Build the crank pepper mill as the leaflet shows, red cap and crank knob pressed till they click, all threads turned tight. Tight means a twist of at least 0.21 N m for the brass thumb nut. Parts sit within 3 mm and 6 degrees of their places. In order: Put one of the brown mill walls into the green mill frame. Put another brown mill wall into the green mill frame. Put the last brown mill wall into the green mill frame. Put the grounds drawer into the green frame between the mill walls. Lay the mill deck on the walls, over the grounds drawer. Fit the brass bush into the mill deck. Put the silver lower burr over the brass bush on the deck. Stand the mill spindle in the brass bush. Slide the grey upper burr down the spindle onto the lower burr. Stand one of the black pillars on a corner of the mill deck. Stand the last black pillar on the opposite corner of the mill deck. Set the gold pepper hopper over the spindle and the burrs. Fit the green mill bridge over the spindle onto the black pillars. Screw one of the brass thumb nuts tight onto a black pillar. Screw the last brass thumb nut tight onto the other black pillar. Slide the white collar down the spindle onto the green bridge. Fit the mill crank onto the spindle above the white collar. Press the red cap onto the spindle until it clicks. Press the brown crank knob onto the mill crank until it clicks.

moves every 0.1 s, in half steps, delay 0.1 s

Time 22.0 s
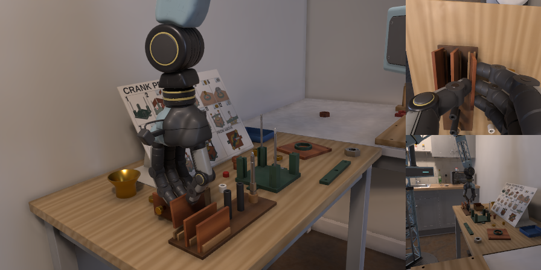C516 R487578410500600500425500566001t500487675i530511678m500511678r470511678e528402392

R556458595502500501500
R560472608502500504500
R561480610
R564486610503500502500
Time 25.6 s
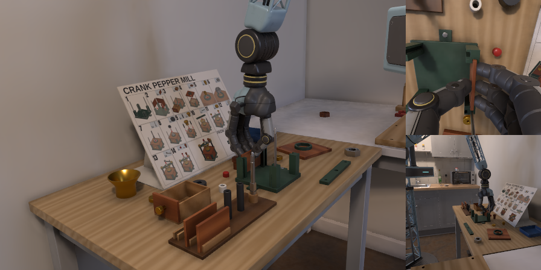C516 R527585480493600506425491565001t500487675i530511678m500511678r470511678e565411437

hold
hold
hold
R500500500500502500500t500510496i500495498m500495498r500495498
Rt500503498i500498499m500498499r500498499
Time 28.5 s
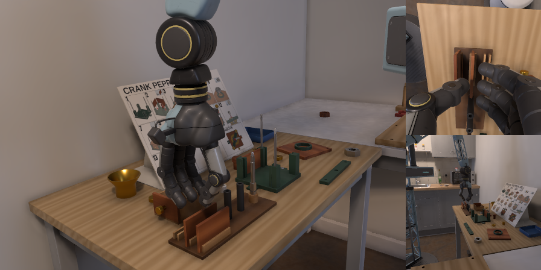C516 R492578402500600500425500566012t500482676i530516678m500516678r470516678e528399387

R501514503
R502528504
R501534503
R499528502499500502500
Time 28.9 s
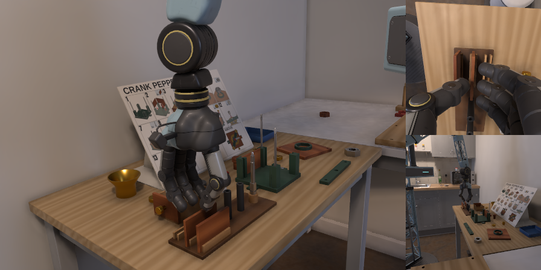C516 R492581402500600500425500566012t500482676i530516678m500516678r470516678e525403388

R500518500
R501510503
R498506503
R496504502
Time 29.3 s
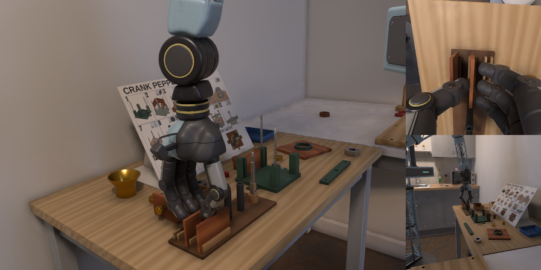C516 R492585403499600499425500566012t500482676i530516678m500516678r470516678e525405390

R499502502
hold
hold
hold
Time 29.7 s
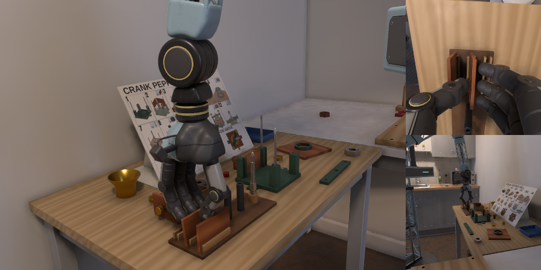C516 R492586403499600500425500566012t500482676i530516678m500516678r470516678e524406390

Rt500503500i500497500m500497500r500497500
Rt500505500i500495500m500495500r500495500
hold
Rt500505500i500495500m500495500r500495500
Rt500501500i500495500m500495500r500495500
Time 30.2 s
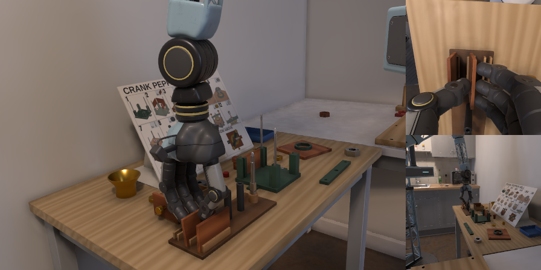C516 R492586403499600500425500566004t500485676i530512678m500512678r470512678e524406390

Rt500502499i500499499m500499499r500499499
Rt500508496i500497498m500497498r500497498
Rt500514493i500495497m500495497r500495497
Rt500515493i500494497m500494497r500494497
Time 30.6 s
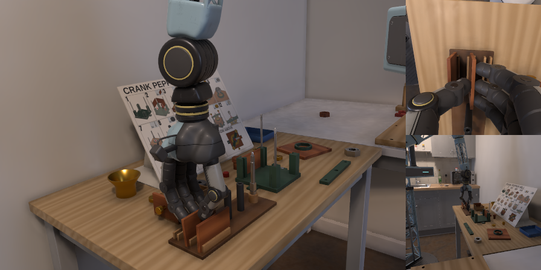C516 R492586403499600500425500566003t500486676i530511678m500511678r470511678e524406390

hold
Ri500494498m500494498r500494498
hold
hold
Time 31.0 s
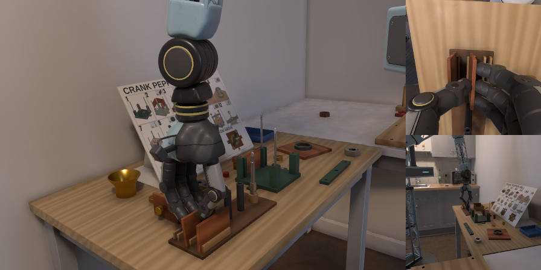C516 R492586403499600500425500566001t500487675i530511678m500511678r470511678e524406390

R500476500500498500500
R502450501500494500500
R507420507502480501500
R516406520502466501500
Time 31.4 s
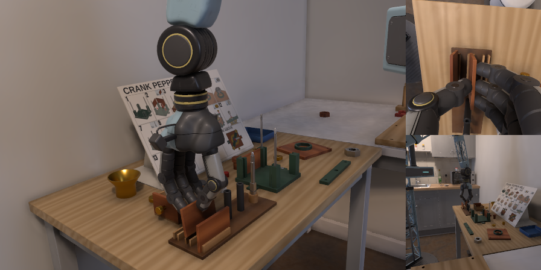C516 R492576404499600500421499561001t500487675i530511678m500511678r470511678e530398389

R525406541502454501500
R536416558501448503500
R544432568501446503500e589454550
R547450574499446502500e574468544
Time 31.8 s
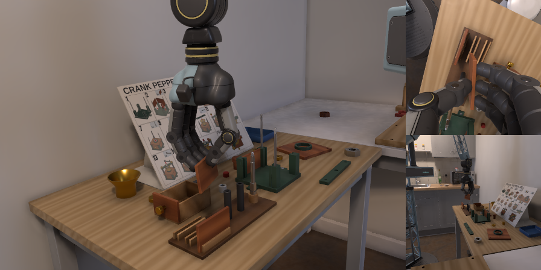C516 R498560412497600501406496534001t500487675i530511678m500511678r470511678e543387393

R547466574499444502500e563480539
R547476577499444502500e557488541
R550482579501446503500e553494543
R549486578501446503500e550498543
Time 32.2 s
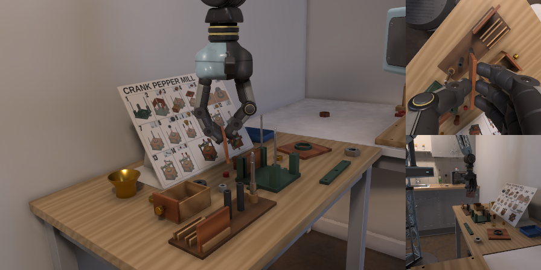C516 R508553428495600499400495494001t500487675i530511678m500511678r470511678e558382401

R547494577499446502500e545504544
R549500578499448502500e548510551
R549504581499450502500
R554518584499448502500
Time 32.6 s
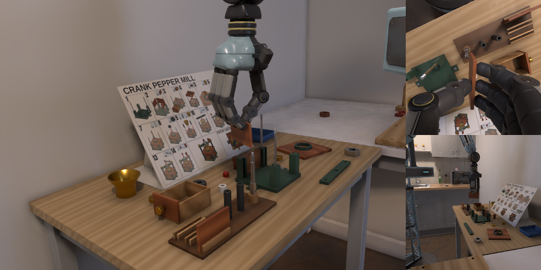C516 R518552445494600497410493457001t500487675i530511678m500511678r470511678e568382411

R550536587498448503500
R539554567498456503500
R525562541501468503500
R510556514502482501500
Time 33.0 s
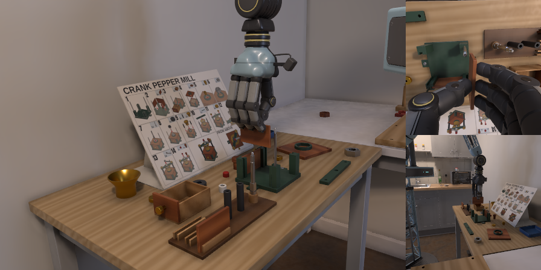C516 R527560460494600493430490429001t500487675i530511678m500511678r470511678e580391428

R502544504502492501500
R500524500
hold
hold
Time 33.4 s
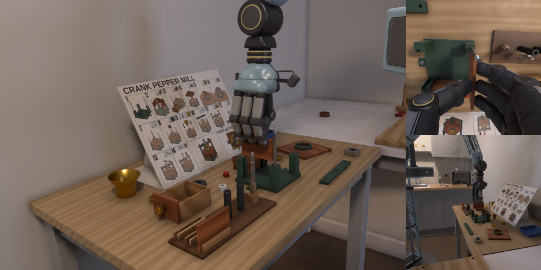C516 R528568461494600493434491425001t500487675i530511678m500511678r470511678e580398434

R500500500
hold
R500504500496498502500
R500508500493498503500
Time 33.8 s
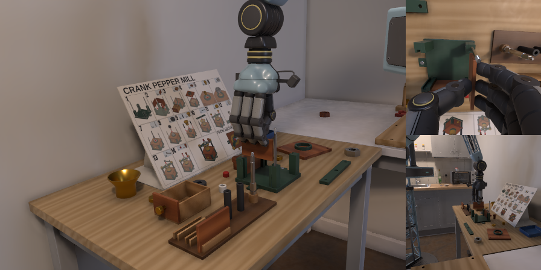C516 R528568461494600493434490425001t500487675i530511678m500511678r470511678e580398434

R502510501495500504500t500512495i500493497m500493497r500493497
R500510500
R499510497
R500510500
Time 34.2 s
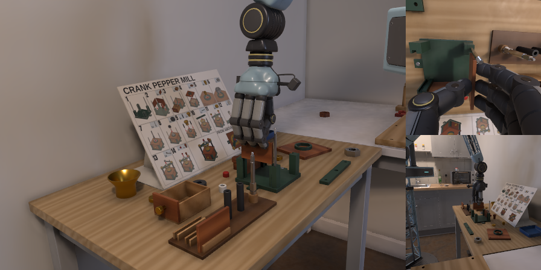C516 R528570461492599490435487425001t500487675i530511677m500511677r470511677e583401438

R502510501
R502510501
R500506500
hold
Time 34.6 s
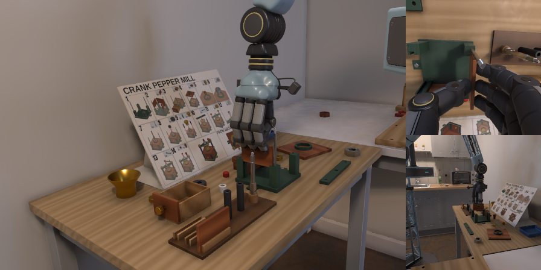C516 R528573461492599490435487425001t500487675i530511677m500511677r470511677e582402439

hold
hold
R500518500
R500536500
R500546500
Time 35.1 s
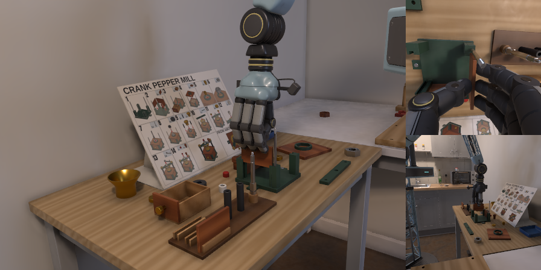C516 R528574461491599490435487425001t500487675i530511677m500511677r470511677e581403439

R500544500
R501536498
R501526498
R500514500
